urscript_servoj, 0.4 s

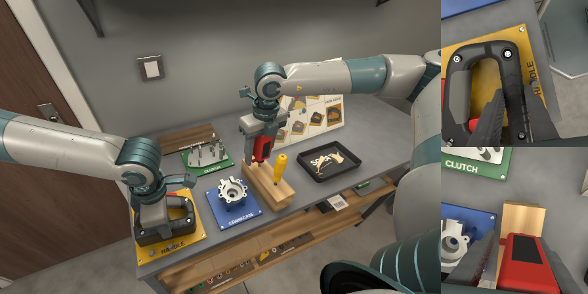R joints 98 62 -101 124 -89 85 -121, 488 -325 116, -1 -1 -100, 5 -100 1, 61. L joints 100 13 -110 126 87 -70 13, 407 0 66, 0 0 -100, -99 15 0, 29. Torso joints 727. Base. Head -24 44. Camera 130 -36 595, 65 -29 -70, -41 -91 0
servoj([1.7103, 1.0748, -1.7628, 2.1653, -1.5550, 1.4919, -2.1087]) # right
rq_move(134) # right
servoj([1.7463, 0.2259, -1.9275, 2.2000, 1.5216, -1.2173, 0.2281]) # left
rq_move(197) # left
set_torso([0.727])
set_base([0.000, 0.000, 0.0000])
set_head([-0.4180, 0.7688])

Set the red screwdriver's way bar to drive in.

servoj([1.7340, 1.0966, -1.7443, 2.1599, -1.5231, 1.5126, -2.1375]) # right
rq_move(135) # right
servoj([1.7443, 0.2240, -1.9287, 2.1987, 1.5185, -1.2160, 0.2309]) # left
rq_move(255) # left
set_base([0.000, 0.000, 0.0005])
